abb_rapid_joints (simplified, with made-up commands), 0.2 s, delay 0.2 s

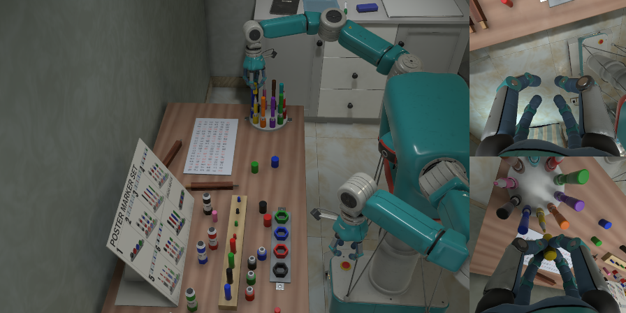R joints 101 61 -96 58 121 -87 -62, 582 -363 196, -4 15 -99, 22 97 14, 10, tips 0 -9 121, 11 0 122, 0 15 123, -11 0 122. L joints 136 113 -116 129 -69 95 -20, 300 420 237, 0 1 -100, 52 -85 -1, 31, tips 0 22 123, 22 0 123, 0 -22 123, -22 0 123. Torso joints 349. Base. Camera 481 1178 1259, 9 -73 -68, -100 -9 -4
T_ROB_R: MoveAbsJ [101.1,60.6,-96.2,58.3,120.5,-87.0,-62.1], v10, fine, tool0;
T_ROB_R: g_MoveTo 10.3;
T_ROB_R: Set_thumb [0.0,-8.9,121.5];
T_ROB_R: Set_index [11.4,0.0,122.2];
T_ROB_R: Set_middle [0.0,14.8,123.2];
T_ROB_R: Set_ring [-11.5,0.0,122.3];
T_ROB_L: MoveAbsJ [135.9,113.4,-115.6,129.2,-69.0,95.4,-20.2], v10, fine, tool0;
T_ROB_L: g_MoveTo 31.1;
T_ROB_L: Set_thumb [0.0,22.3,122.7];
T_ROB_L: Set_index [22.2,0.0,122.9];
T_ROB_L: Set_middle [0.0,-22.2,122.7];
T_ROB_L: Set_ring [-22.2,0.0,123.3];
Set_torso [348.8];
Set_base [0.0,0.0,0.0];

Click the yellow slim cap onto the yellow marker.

T_ROB_R: MoveAbsJ [101.2,61.2,-96.7,60.8,118.9,-85.4,-60.7], v50, fine, tool0;
T_ROB_R: g_MoveTo 0.4;
T_ROB_R: Set_thumb [0.0,6.1,111.5];
T_ROB_R: Set_index [-16.6,3.0,101.2];
T_ROB_R: Set_middle [0.0,-17.2,99.2];
T_ROB_R: Set_ring [16.5,3.0,101.3];
T_ROB_L: g_MoveTo 31.2;
T_ROB_L: Set_thumb [0.0,22.7,122.9];
T_ROB_L: Set_index [22.8,0.0,123.2];
T_ROB_L: Set_middle [0.0,-21.8,122.3];
T_ROB_L: Set_ring [-21.9,0.0,122.8];
